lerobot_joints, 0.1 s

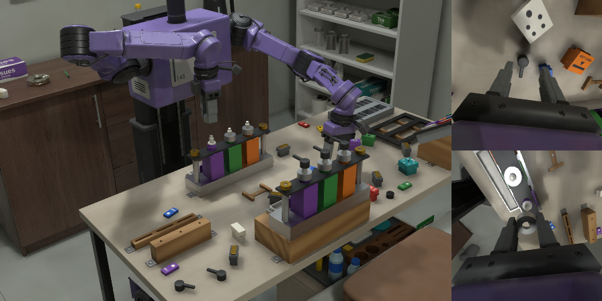R joints 136 48 61 125 -33 -95 -157, 384 -148 240, 0 0 -100, 95 -30 0, 35. L joints 65 26 118 67 -72 -112 -119, 609 151 62, -3 -17 -98, -17 -97 18, 48. Torso joints 735. Base. Camera 1576 -1066 926, -68 56 -47, 65 76 -5
{"right_j1.pos": 135.8, "right_j2.pos": 47.8, "right_j3.pos": 60.8, "right_j4.pos": 125.2, "right_j5.pos": -33.3, "right_j6.pos": -95.4, "right_j7.pos": -156.5, "right_grip.pos": 37, "left_j1.pos": 65.0, "left_j2.pos": 26.1, "left_j3.pos": 118.4, "left_j4.pos": 66.6, "left_j5.pos": -71.6, "left_j6.pos": -111.5, "left_j7.pos": -119.3, "left_grip.pos": 51, "t1.pos": 735.4, "forward.pos": 0.0, "left.pos": 0.0, "turn_left.pos": 0.0}

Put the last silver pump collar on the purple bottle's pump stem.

{"right_j1.pos": 135.6, "right_j2.pos": 47.7, "right_j3.pos": 60.7, "right_j4.pos": 125.1, "right_j5.pos": -33.5, "right_j6.pos": -95.2, "right_j7.pos": -156.5, "right_grip.pos": 27, "left_j1.pos": 65.0, "left_j2.pos": 26.1, "left_j3.pos": 118.4, "left_j4.pos": 66.6, "left_j5.pos": -71.6, "left_j6.pos": -111.5, "left_j7.pos": -119.3, "left_grip.pos": 51, "t1.pos": 735.4, "forward.pos": 0.0, "left.pos": 0.0, "turn_left.pos": 0.0}
